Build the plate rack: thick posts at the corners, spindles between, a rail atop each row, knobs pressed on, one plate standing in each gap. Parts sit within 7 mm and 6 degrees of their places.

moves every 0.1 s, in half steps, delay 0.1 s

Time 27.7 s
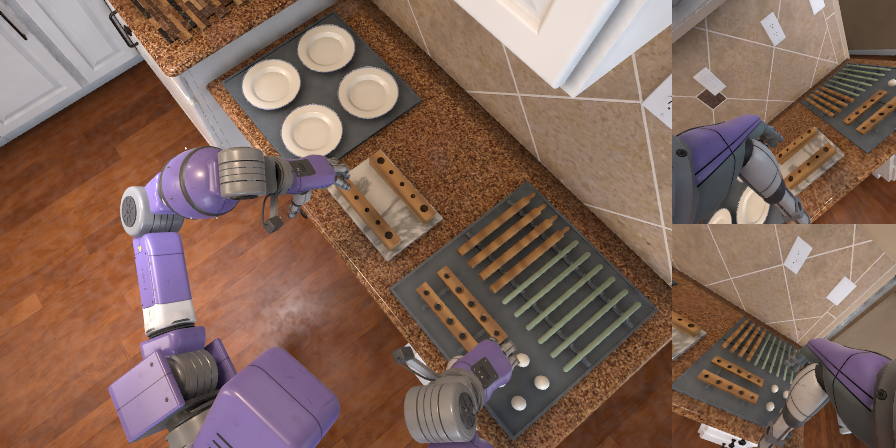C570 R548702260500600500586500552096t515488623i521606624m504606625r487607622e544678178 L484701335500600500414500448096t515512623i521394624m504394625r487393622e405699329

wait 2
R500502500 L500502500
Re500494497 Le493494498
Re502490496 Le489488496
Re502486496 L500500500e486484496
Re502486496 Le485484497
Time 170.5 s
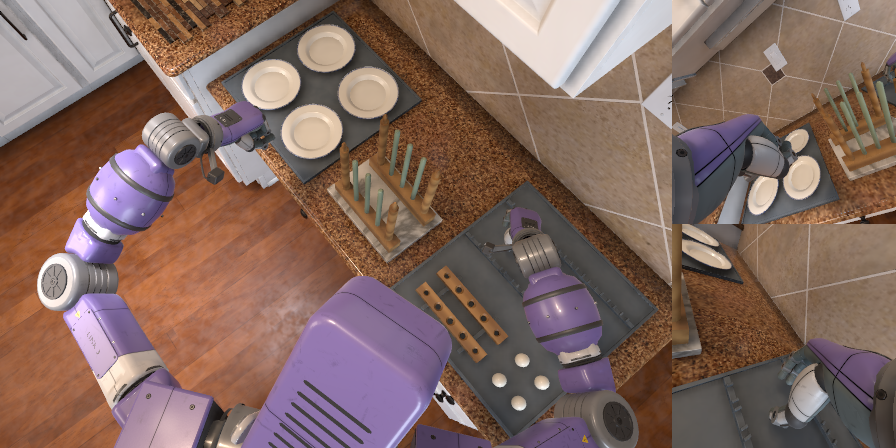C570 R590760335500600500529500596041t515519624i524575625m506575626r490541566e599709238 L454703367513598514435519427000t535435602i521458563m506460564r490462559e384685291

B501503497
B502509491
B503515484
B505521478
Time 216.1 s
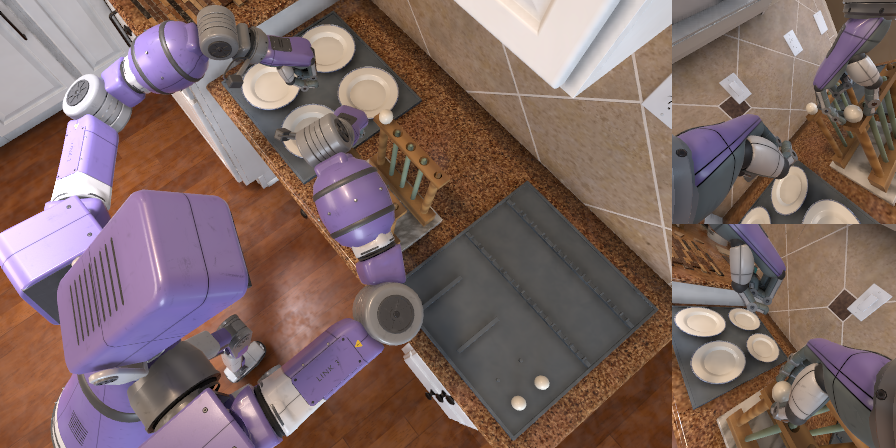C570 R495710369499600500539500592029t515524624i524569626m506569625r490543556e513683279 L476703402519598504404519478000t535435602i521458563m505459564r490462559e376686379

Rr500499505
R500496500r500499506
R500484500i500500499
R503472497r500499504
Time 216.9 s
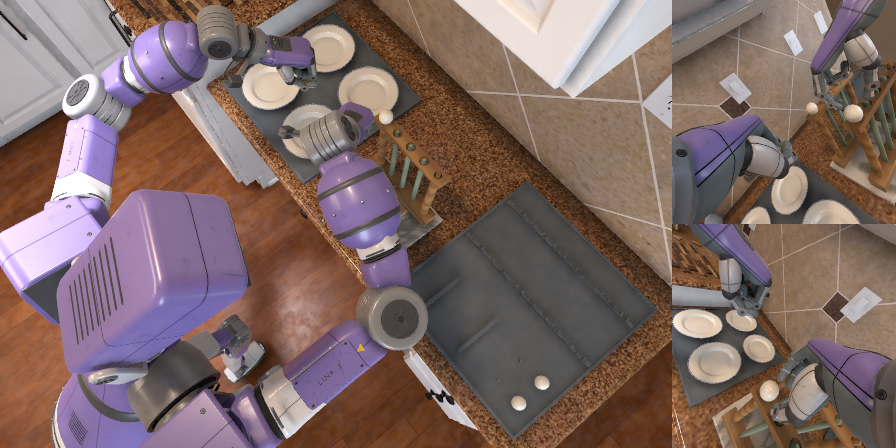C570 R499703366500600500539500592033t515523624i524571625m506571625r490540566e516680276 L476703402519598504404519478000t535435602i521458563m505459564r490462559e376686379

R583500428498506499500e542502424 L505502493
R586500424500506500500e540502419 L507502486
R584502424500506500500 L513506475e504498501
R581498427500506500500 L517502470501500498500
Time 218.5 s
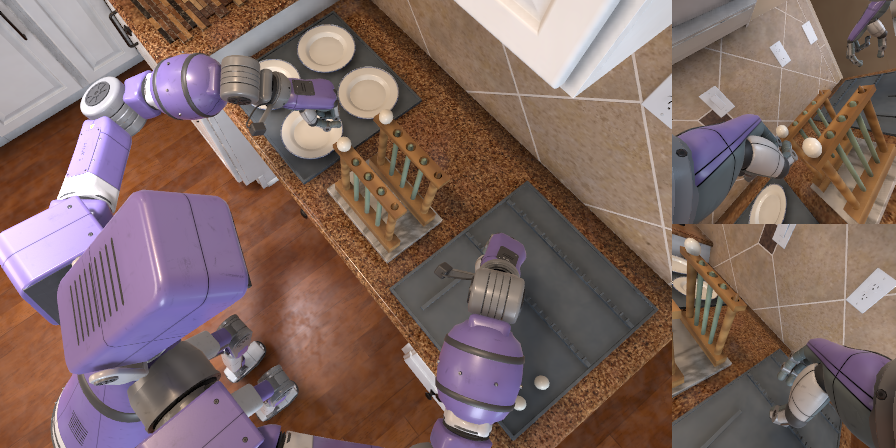C570 R565718305500600500555500583038t514520624i524573625m506574625r490540566e528688216 L488707379522597504405522479000t535435602i521458563m505459564r490462559e384689379

R565560432500506500500 L518506466501500498500
R567560430500506500500 L518506468
R565560432500506500500 L514506473
R563562431501506498500 L511504481
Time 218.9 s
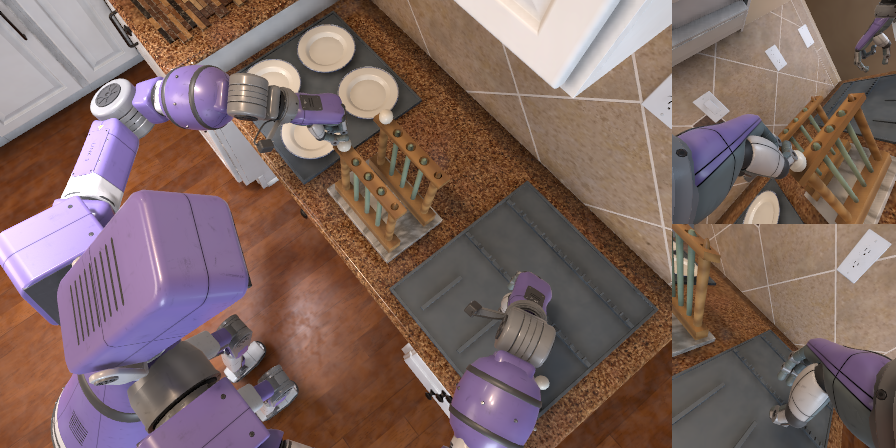C570 R578731290499600500559500581038t514520624i524573625m506574625r490540566e526691208 L492708372523597505405524479000t535435602i521458563m505459564r490462559e388690379

R559562430501506498500e493506483 L506502489
R556564426500508500500
R550566424500508500500
R545570422500506500500
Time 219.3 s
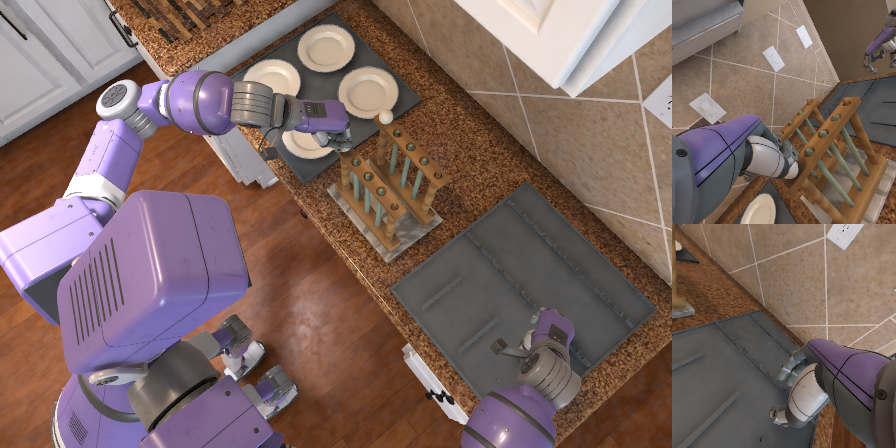C570 R591744276499600500563500578038t514520624i524573625m506574625r490540566e524693205 L494708369523597505405524479000t535435602i521458563m505459564r490462559e390691378

R540568423501506498500
R537566426499506497500
R530554440498506499500
R522540455
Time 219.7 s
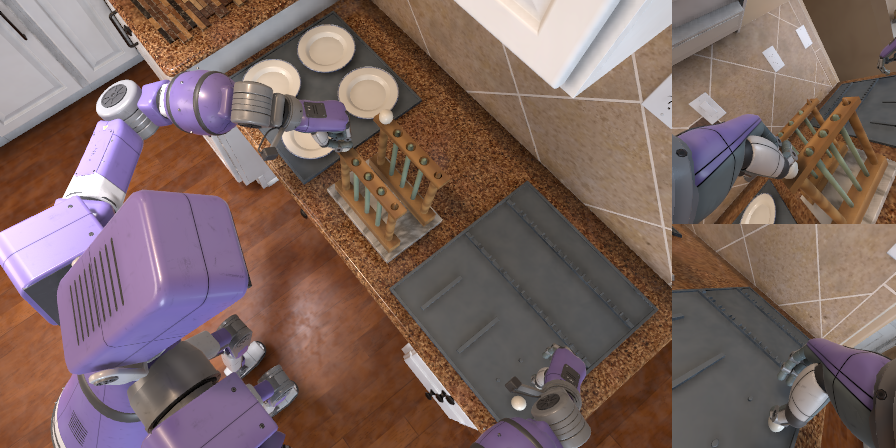C570 R600758259500600500566500575038t514520624i524573625m506574625r490540566e522698204 L494708369523597505405524479000t535435602i521458563m505459564r490462559e390691378

R512520477500502500500
hold
hold
R500500500
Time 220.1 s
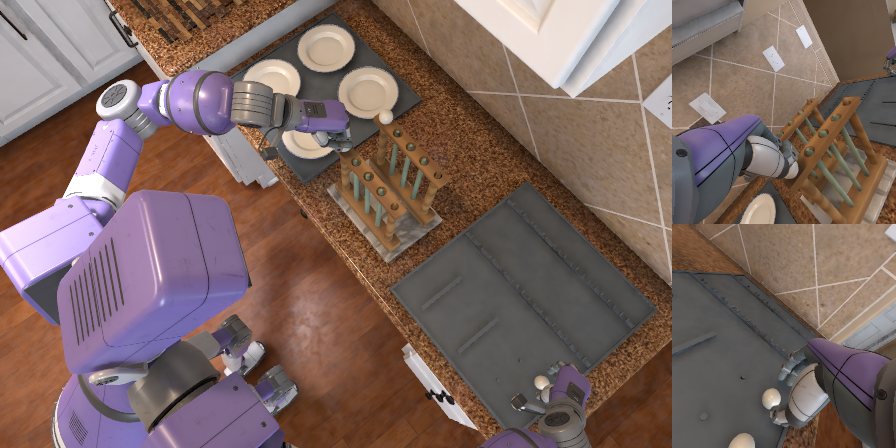C570 R603764253500600500567500574038t514520624i524573625m506574625r490540566e522700206 L494708369523597505405524479000t535435602i521458563m505459564r490462559e390691378

hold
R500506500 L500506500501500498500
R499512502 L500516500
R499518502 L500526500
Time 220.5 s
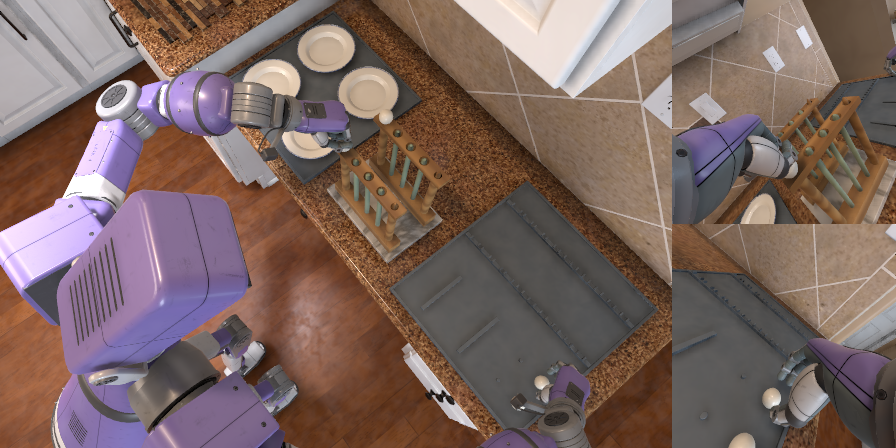C570 R603765253500600500567500574038t514520624i524573625m506574625r490540566e522700206 L494709369524597505405524479000t535435602i521458563m505459564r490462559e389691378

R502524501 L503534499e492508499
R502528501 L501538498
R499526502 L499536497
R500520500 L496542499
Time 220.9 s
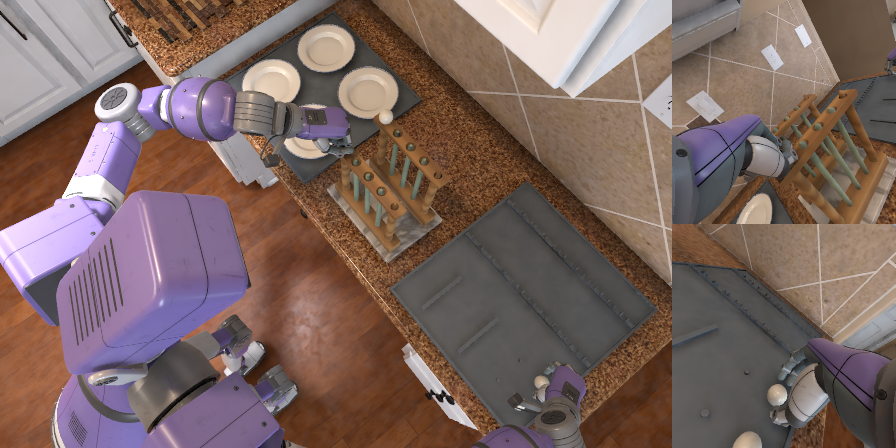C570 R603770253500600500567500574038t514520624i524573625m506574625r490540566e522703208 L494714369525597506406526479000t535435601i521458563m505459563r490462559e388693378

R501516503 L496548499t499500501m500501501
R503510503498500499500
L497548501t498500501
hold
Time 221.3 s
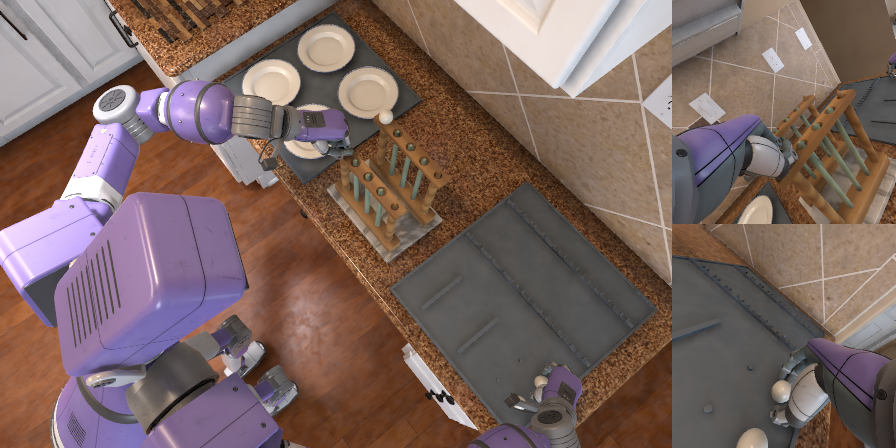C570 R603772253500600500567500574038t514520624i524573625m506574625r490540566e522704210 L494714368527596507406528480000t535435601i521458563m505459562r490462559e387694378

Rt501503500i500498500m500497500 Lm500502502
Rt501506500i500496500m500495500
Lm500502503
Rt500504500i500496500m500495500 Lm500502503
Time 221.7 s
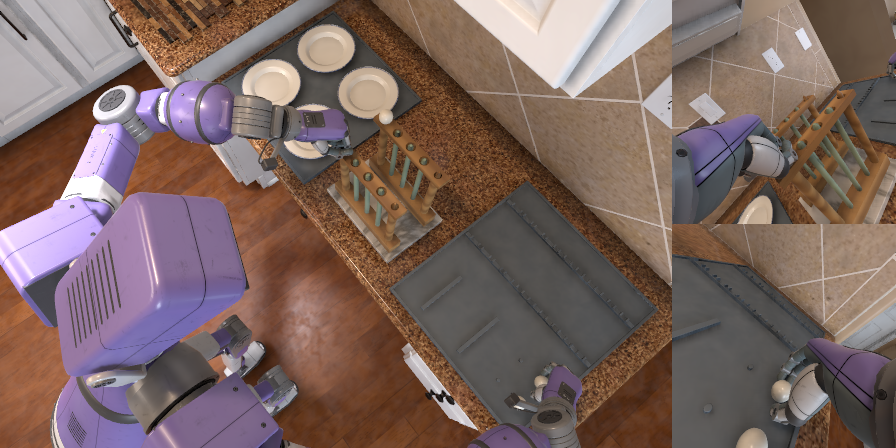C570 R603772253500600500567500574031t515524624i524570625m506570625r490540566e522704210 L494714368527596507406528480000t535435601i521458563m505459562r490462559e387694378

Rt500504500i500496500m500495500 Lt497500501m500502503
Ri500496500m500495500 Lm500502503
Rt500501500i500496500m500495500
Rt500502499i499500500m500499499 Lm500502504
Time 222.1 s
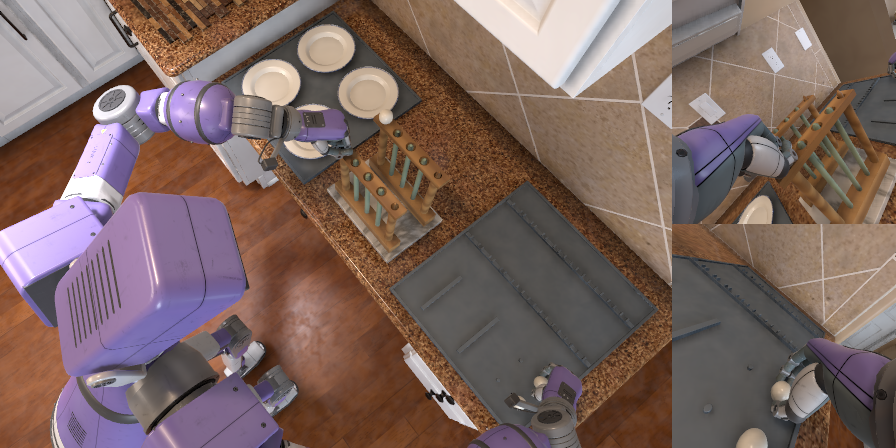C570 R603772253500600500567500574024t515527625i524567625m506565626r490540566e522704210 L494714368527596507406528480000t535435601i521458563m506460563r490462559e387694378

Rt500507498i499498499m500498498r500500499
Rt501512497i499496499m500496498r500500497
R503500503 L497546501
R503490503i499495499r500500497 L499532502t497500501
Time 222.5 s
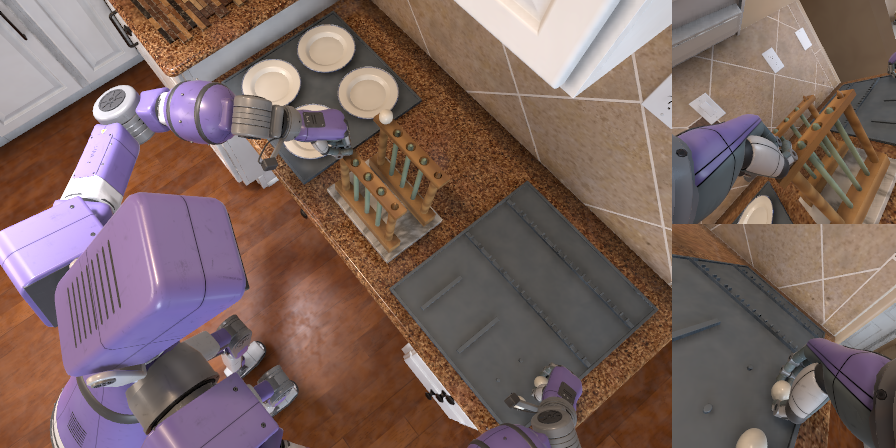C570 R603772253500600500567500574021t515529624i524567625m506565625r490540564e522704210 L494714368527596507406528480000t535435602i521458563m506461563r490462559e387694378

R501474504i499493498m500495498r500500497 L499512504
R497452514500498500500 L497482509
R490436528r500500497 L492454516
R480426546500496500500e503462480 L480446539499500502500m500499500
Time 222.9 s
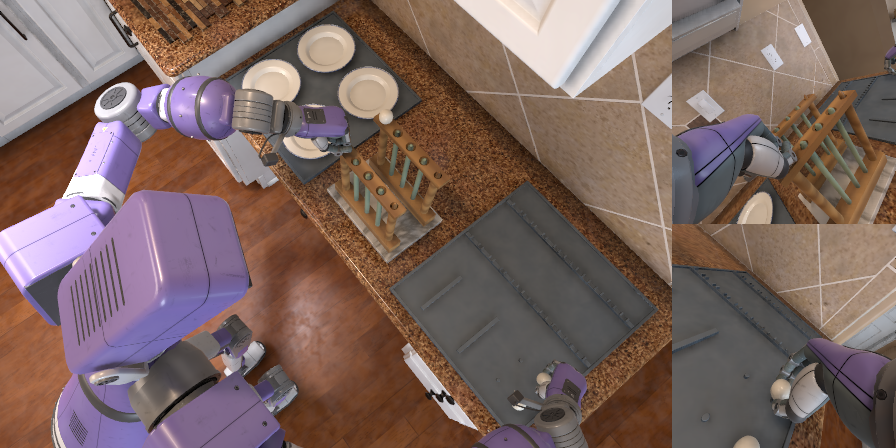C570 R603765255500600500567500574020t515530624i524566625m506563624r490540561e522702207 L493712370524597506405525479000t533435603i521458563m506462566r490462559e388693378

R470422561500492500500m500496499r500501497 L465462564499500504500t501499499m500498498
R466420573500492500500 L456482582
R465422575502492501500 L453490590499500504500m500499498
R463426574501492503500r500501498 L453492591498500506500
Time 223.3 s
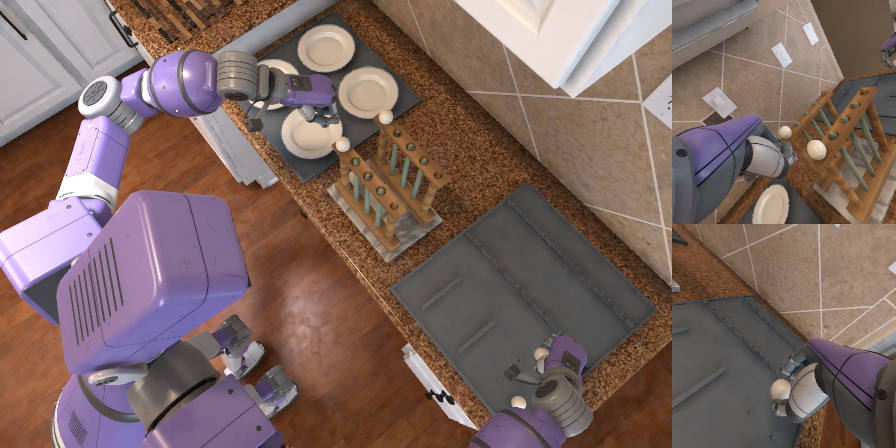C570 R596748268501600500563500577020t515530624i524566625m506563625r490541557e523695204 L486704383522597505405523479000t534435603i521458563m506460565r490462559e382688379

R463432574499492502500 L455492586
R457436578500492500500 L464496570e479488499
R452438583500492500500 L474498550501498503500
R449444584500492500500 L487498525
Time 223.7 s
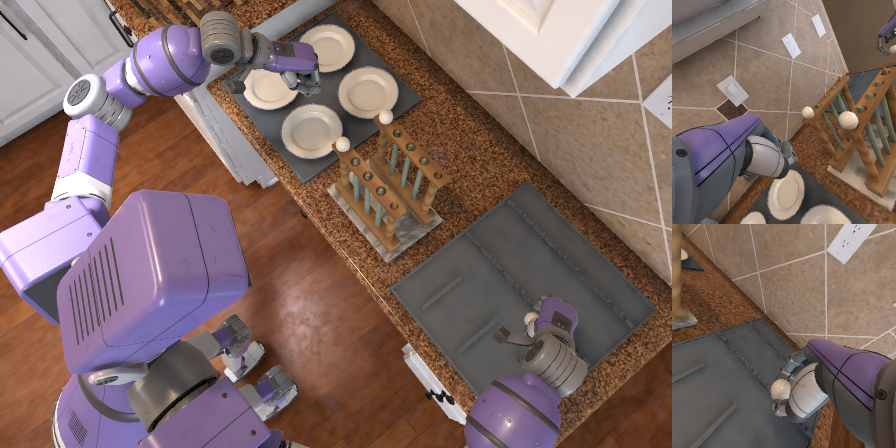C570 R588734284501600500559500581020t515530624i524566625m506563625r490542556e525691208 L477703400520598504404520479000t534435603i521458563m506460564r490462559e376686379

R449448584502490501500e513486541 L495502507499500502500
R448450581501492503500e512484545 L500502500
R447448583499492502500e511484553
R446448585500492500500
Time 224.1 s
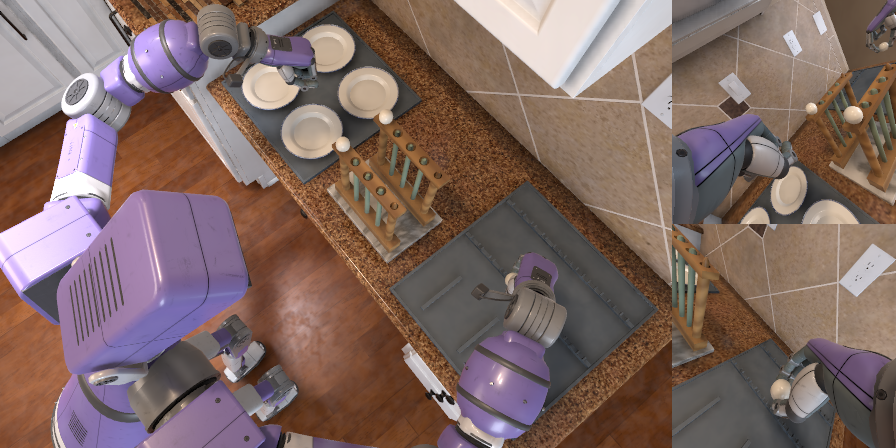C570 R577722302500600500554500584020t515530624i524566625m506563625r490542556e528689217 L476703402519598504404519479000t534435603i521458563m506460564r490462559e376685379

R445450584500492500500
R446448585500492500500
R447448583500492500500
R446450585502492501500
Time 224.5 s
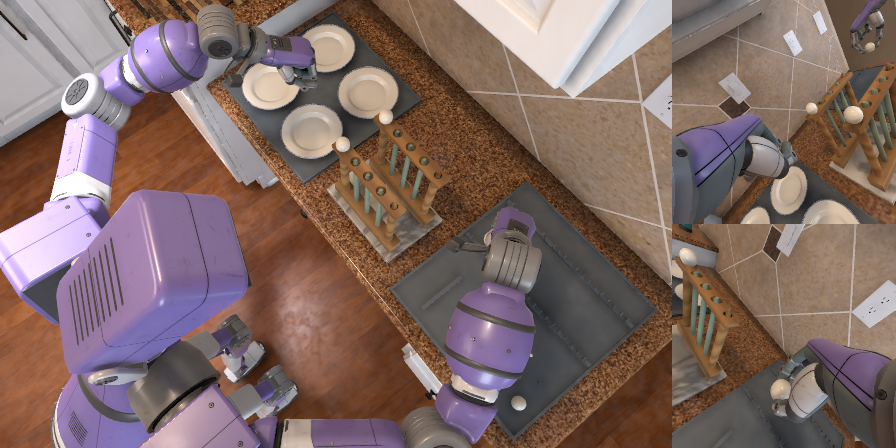C570 R566711320500600500549500587020t515530624i524566625m506563625r490542556e530685230 L476703402519598504404519478000t534435603i521458563m506460564r490462559e376685379

R445456584502492501500
R446470581500492500500e492478571
R447482579500492500500e488480564
R447496577500492500500
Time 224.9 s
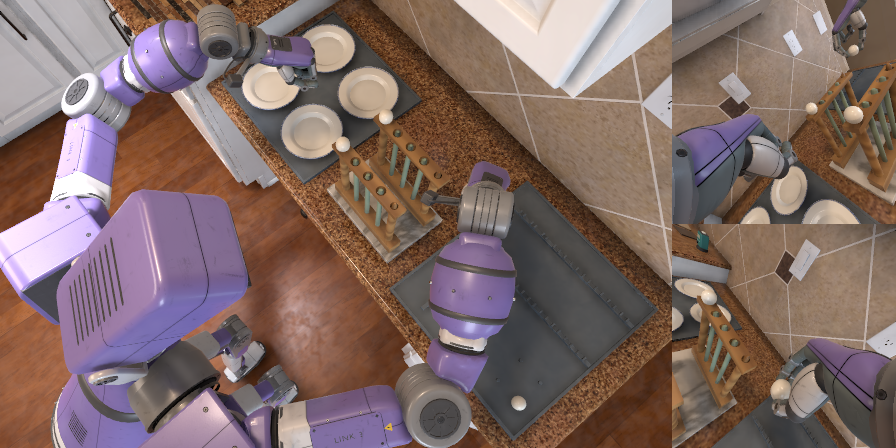C570 R554703337500600500544500590020t515530624i524566625m506563625r490542556e529681245 L476703402519598504404519478000t534435603i521458563m506460564r490462559e376685379

R451506572500492500500
R458510557500494500500
R470508542503494499500
R486504521
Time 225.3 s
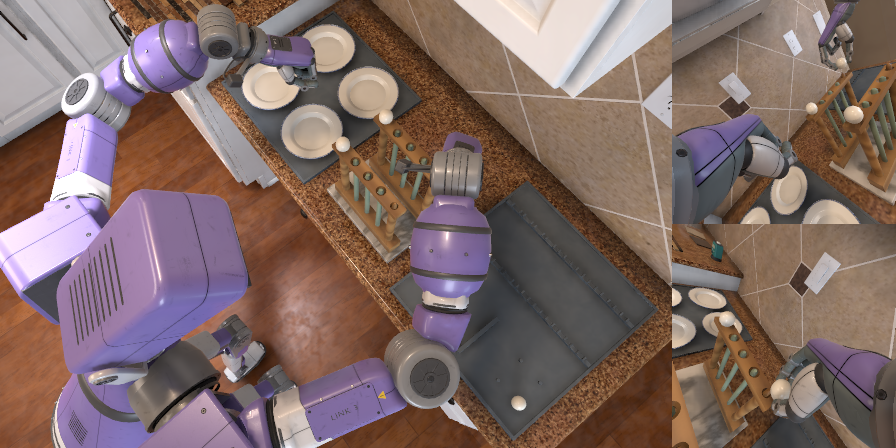C570 R544704351500600500539501592020t515530624i524566625m506563625r490542556e525680258 L476703402519598504404519478000t534435603i521458563m506460564r490462559e376685379

R495502507
hold
hold
R501508498
R502516494
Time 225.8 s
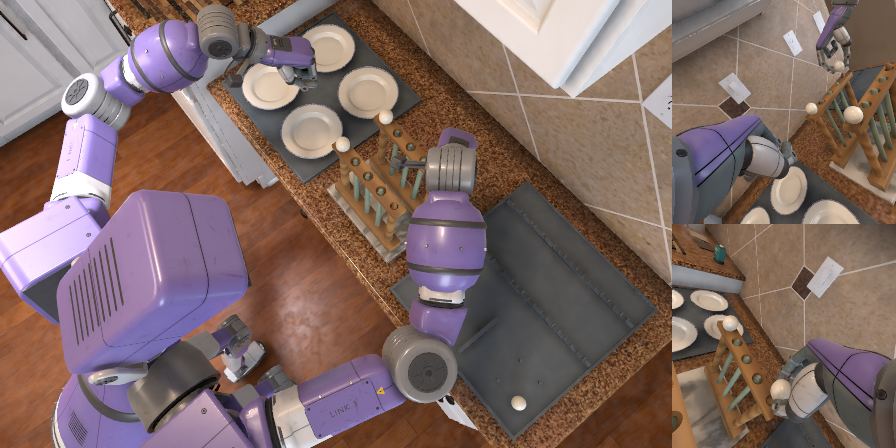C570 R543704353500600501538499593020t515530624i524566625m506563625r490542556e524680260 L476703402519598504404519479000t534435603i521458563m506460564r490462559e376685379

R502524494
R501524498
R500522500
R500516500
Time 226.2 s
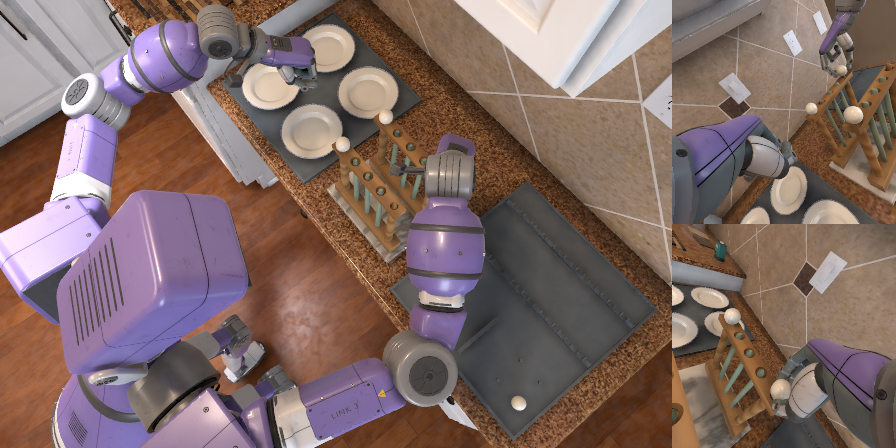C570 R543709352500600501538499593020t515530624i524566625m506563625r490542556e525682259 L476703402519598504404519478000t534435603i521458563m506460564r490462559e376685379

hold
hold
R500502500497500501500
hold
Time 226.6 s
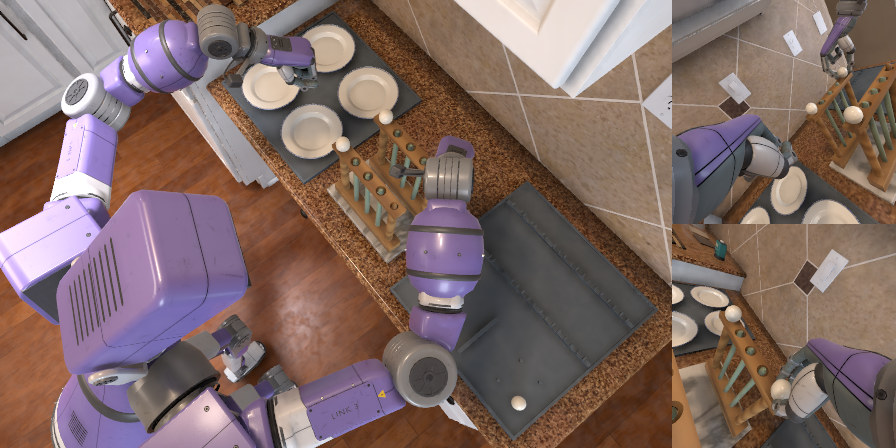C570 R543710352500600501538499593020t515530624i524566625m506563625r490542556e525684258 L476703402519598504404519478000t534435603i521458563m506460564r490462559e376685379

hold
Rt500507498i499495499m500498499r500501500
Rt500502500i500498500m500499500
Rt500499500i500501500m500501500r500499500
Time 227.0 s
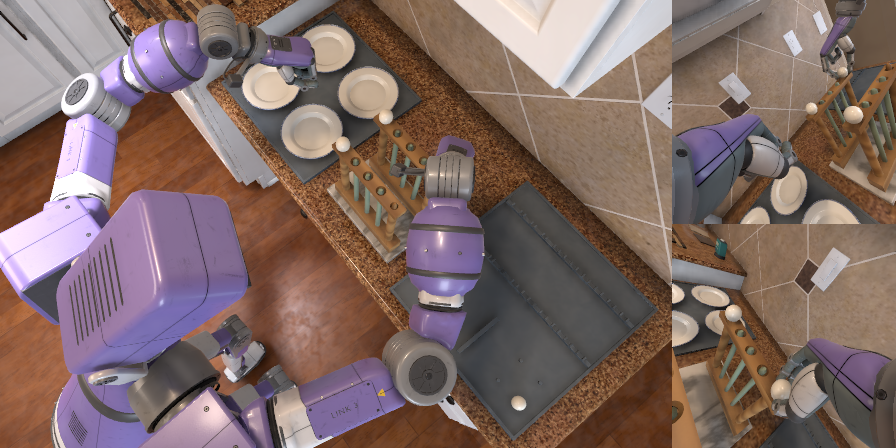C570 R543710352499600500538500593020t515529624i524566625m506564625r490543556e525683259 L476703402519598504404519478000t534435603i521458563m506460564r490462559e376685379

Rt500499500i500501500m500501500r500499500
Rt500498500i500502500m500502500
Rt500498500i500503500m500503500
Rt500497500i500503500m500503500
